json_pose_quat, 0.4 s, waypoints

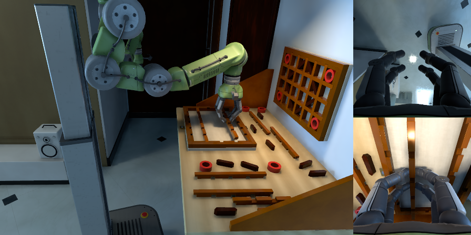R 471 -180 48, -1 1 -100, -96 26 1, 6, tips 18 -11 147, 18 12 147, -18 12 146, -18 -11 146. L 205 481 57, 1 0 -100, -18 -98 0, 30, tips 18 23 147, 18 -23 147, -18 -23 147, -18 23 147. Base. Camera 20 -927 445, 27 86 -43, 96 -29 1
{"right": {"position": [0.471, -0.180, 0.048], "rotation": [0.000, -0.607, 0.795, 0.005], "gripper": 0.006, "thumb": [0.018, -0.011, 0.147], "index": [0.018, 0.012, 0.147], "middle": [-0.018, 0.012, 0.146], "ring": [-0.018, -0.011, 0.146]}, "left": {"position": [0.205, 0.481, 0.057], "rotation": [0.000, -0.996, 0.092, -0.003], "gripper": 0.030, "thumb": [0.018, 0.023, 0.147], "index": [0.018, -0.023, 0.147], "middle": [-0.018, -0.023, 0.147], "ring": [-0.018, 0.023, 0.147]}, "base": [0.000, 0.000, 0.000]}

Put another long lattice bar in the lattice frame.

{"right": {"position": [0.471, -0.182, 0.043], "rotation": [-0.003, -0.607, 0.795, 0.000], "gripper": 0.000, "thumb": [0.018, 0.003, 0.140], "index": [0.018, -0.008, 0.137], "middle": [-0.018, -0.007, 0.137], "ring": [-0.018, 0.007, 0.137]}}
